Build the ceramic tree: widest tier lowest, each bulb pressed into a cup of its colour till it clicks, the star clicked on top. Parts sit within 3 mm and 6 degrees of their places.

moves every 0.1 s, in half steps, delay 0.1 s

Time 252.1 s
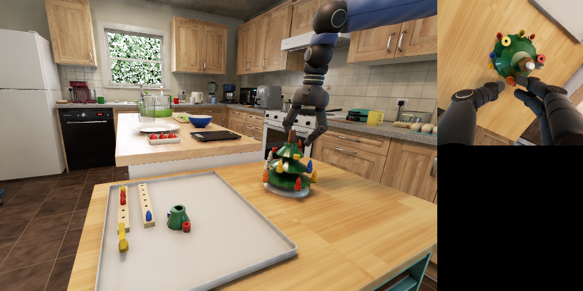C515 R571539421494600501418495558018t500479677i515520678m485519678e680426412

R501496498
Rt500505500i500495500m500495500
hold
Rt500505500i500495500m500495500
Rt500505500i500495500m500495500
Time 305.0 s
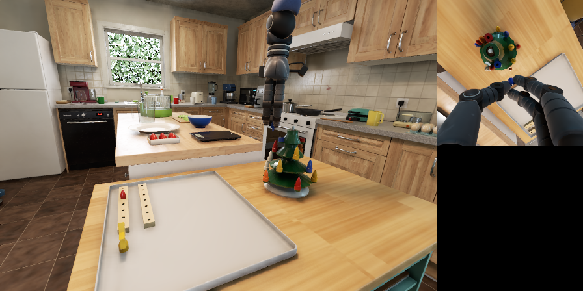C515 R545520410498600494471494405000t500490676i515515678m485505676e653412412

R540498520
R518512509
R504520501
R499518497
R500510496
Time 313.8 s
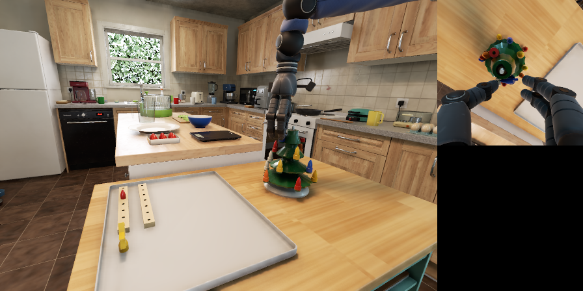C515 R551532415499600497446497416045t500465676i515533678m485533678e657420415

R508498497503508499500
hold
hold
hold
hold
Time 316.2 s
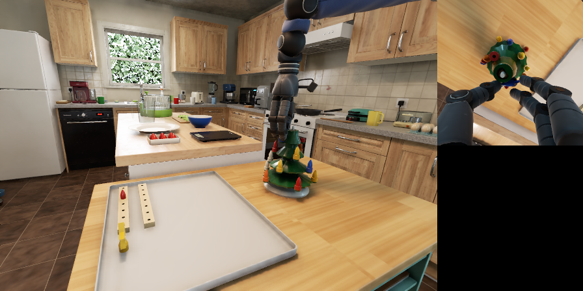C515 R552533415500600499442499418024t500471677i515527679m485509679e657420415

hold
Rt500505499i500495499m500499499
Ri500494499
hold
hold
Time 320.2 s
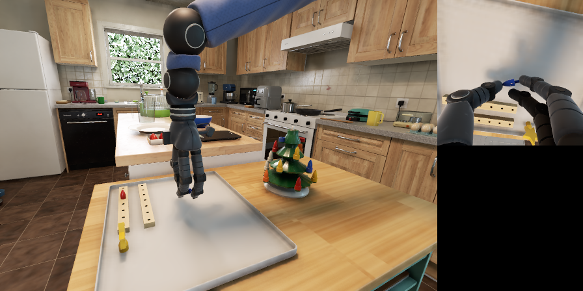C515 R479565373501600500551500414021t500473676i515527678m485507677e571429399

R493536497
R494530498
R497520497e488516498
R500512496
hold
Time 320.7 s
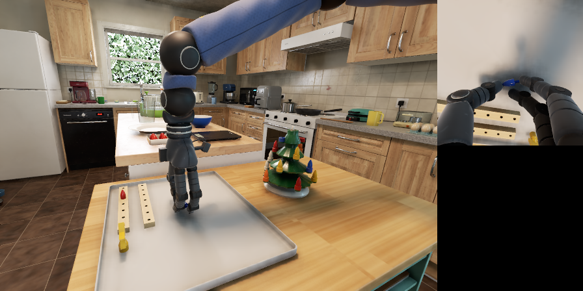C515 R477574373500600500551500414021t500473676i515527678m485507677e568434399

hold
hold
hold
Rt500502500i500495499
Rt500501500i500498500
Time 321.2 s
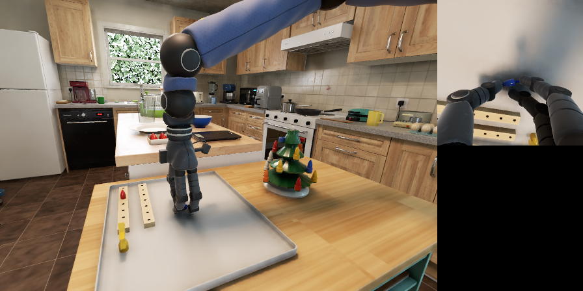C515 R477575372500600500551500414021t500473676i515527678m485507677e569434399

Rt500499500i500501500m500501500
Rt500498500i500502500m500503500
Rt500497500i500504500m500504500
Rt500496500i500504500m500505500
Rt500494500i500506500m500517501
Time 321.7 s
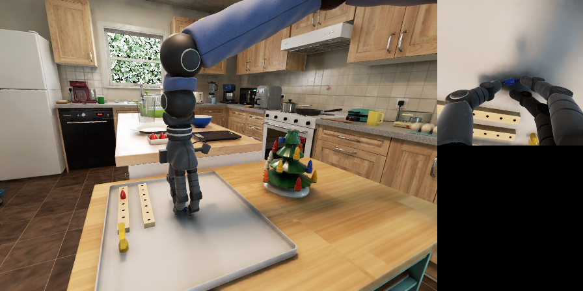C515 R477574372500600500551500414028t500470677i515531679m485511677e569434399

Rt500497500i500502499m500520501
Rt500499500i500500499m500517501
hold
Ri500499500
hold
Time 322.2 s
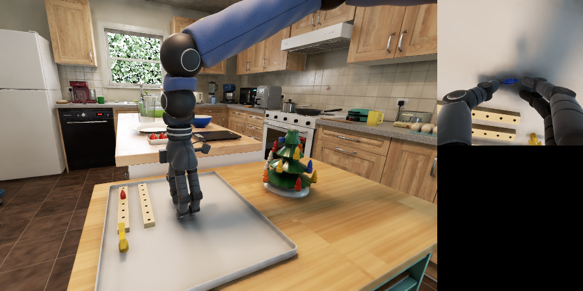C515 R477574372500600500551500414042t500467677i515532678m485531678e569434399

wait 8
R499490497
R501478498
R501460498
R499444497
R499438497
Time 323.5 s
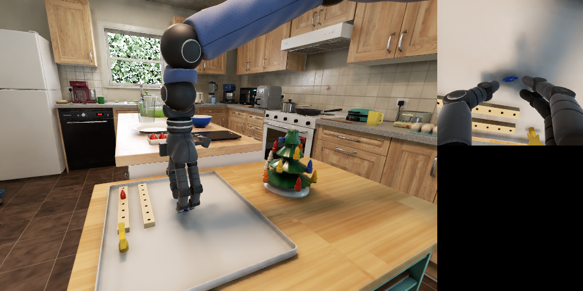C515 R477567373499600500551500414042t500467677i515532678m485531678e571429399

R501440498e507466492
R501456498
R500472496
R500486496
R499494497
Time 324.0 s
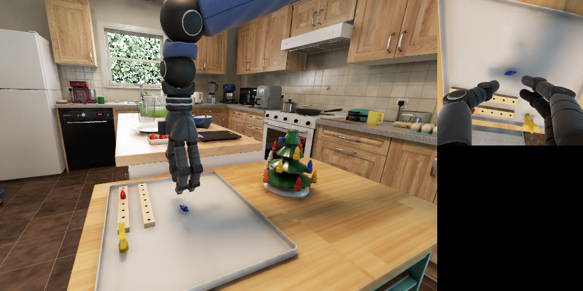C515 R477557372500600500551500414042t500467677i515532678m485531678e573423398

hold
hold
Rm500501500
Rt500492503i500508503m500509503
Rt500473506i500527505m500528505
Rt500454503i500544503m500544503
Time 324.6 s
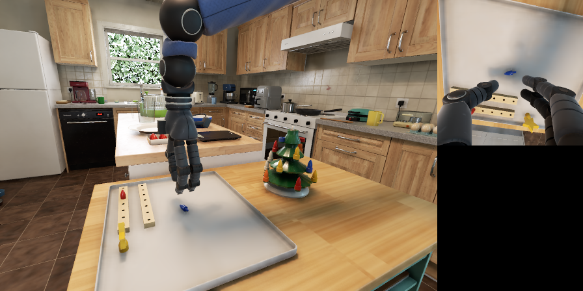C515 R477557373500600500551500414061t500457680i515541681m485541681e573423398

Rt500455498i500544498m500544498
Rt500467494i500534495m500534495
Rt500482495
hold
hold
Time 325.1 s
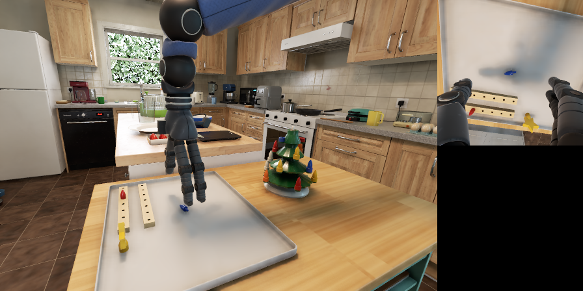C515 R477557373500600500551500414152t500408677i515590679m485590679e573423398

R501492498500502500500t500504500i500497500m500497500
R501488498500506500500t500513500i500489500m500489500
R501492498500516500500m500489500
R501498498500524500500t500510499i500490499m500490499
R500500500500530500500t500508499i500490499m500490499
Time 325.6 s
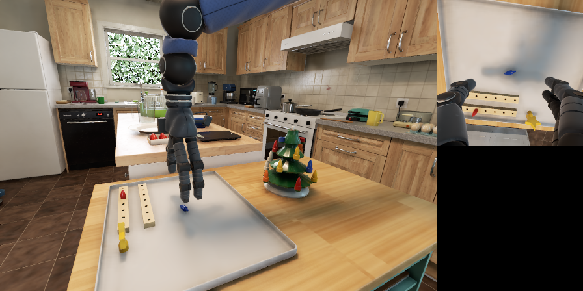C515 R477556373500600500542500409135t500421677i515578679m485578679e574424399

R500498500500536500500t500507500i500490500m500490500
R500498500500538500500t500506500i500489500m500489500
R498498499500538500500t500506500i500488500m500488500e497514503
R498500499498538499500t500507500i500489500m500489500
R500500500498538499500t500508500i500489500m500488500
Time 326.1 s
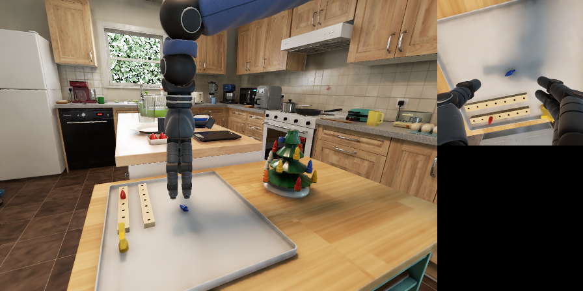C515 R477556373500600499508499400107t500431677i515561678m485561678e574427400

R500502500500538500500t500508500i500488500m500488500
R500500500500538500500t500508500i500488500m500488499
R500498500500536500500t500509500i500488494m500488493
R500500500500536500500t500509500i500488488m500488487
R500500500500538500500t500509500i500487483m500488484e500514504
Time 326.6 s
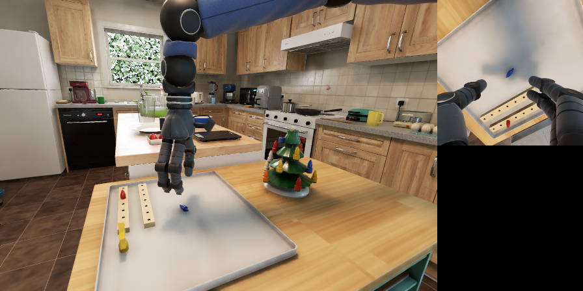C515 R477557374499600498473498404075t500444677i515542673m485541672e576432403

R500500500500538500500t500510497i500489487m500489488
R500498500500538500500t500512490i500490493m500490494
R500500500500538500500t500512486i500490498m500490498
R500500500500538500500t500512486i500489500m500490500
R500500500500538500500t500510491i500495500m500495500
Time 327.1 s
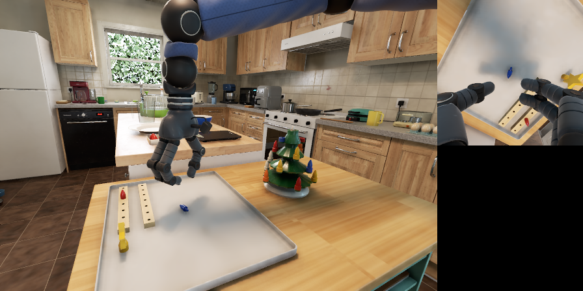C515 R477558375499600498440498420040t500463663i515525660m485525660e577436404

R500500500499538502500t500508495i500496500m500496500
R500498500499536502500t500506499e504514506
R500498500500538500500t500505500m500498500
R501500498500538500500t500507500
R501502498500538500500t500504499i500498499m500499499
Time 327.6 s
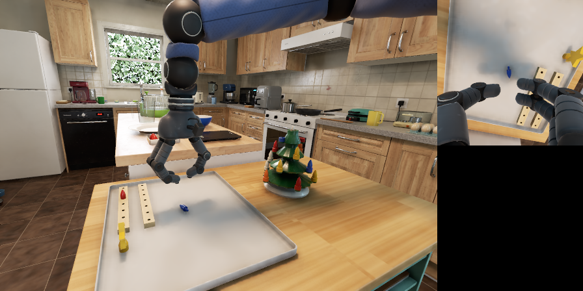C515 R477558376498600498416497446025t500473659i515521660m485521660e578439406

R500500500500536500500t500508496i500493497m500494497e504514506
R498502499502530501500t500501500i500499500m500499500e497494497
R499508497502522501500t500506498i500495499m500495499e494484493
R500520496500514500500t500500502i500504502m500503502e491496495
R501530498i500503501
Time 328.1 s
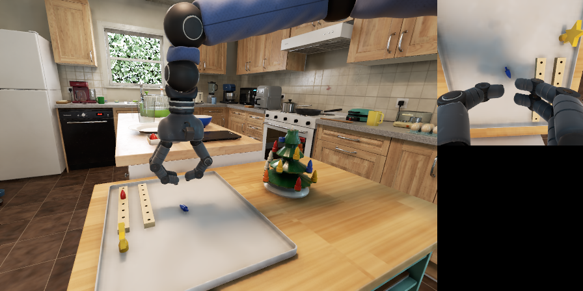C515 R477561376497600499405497469014t500480657i515517659m485517659e578438406

R502532501500502500500t500498502
R500526500
R501518498
R500510496
R501504496
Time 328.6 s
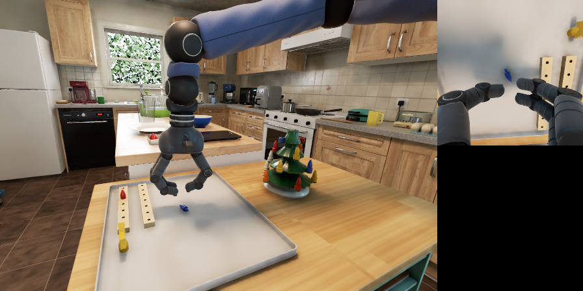C515 R477568376497600499405497470019t500478659i515520660m485520660e577443406

hold
hold
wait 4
R499506497
R500516500500502500500
R500524500
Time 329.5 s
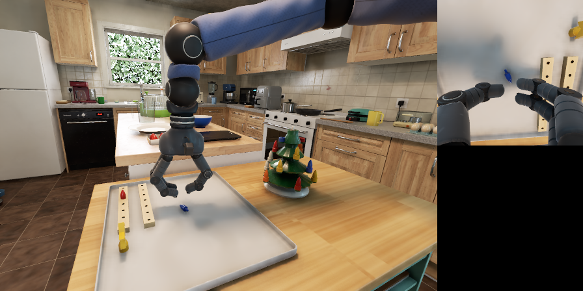C515 R477569376497600499405497470019t500478659i515520660m485520660e576444406

R500526500
R501526498
R499524497
R500522496e496514500
R500518496
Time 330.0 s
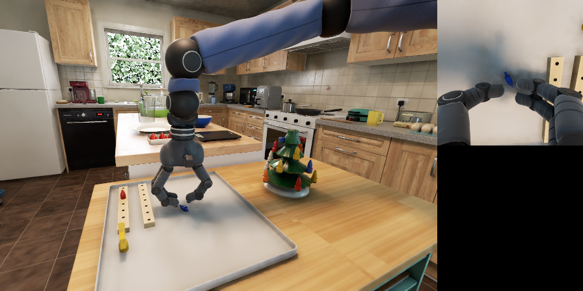C515 R477577377497600499405497470019t500478659i515520660m485520660e575449407

R501512498
R501510498
hold
hold
hold
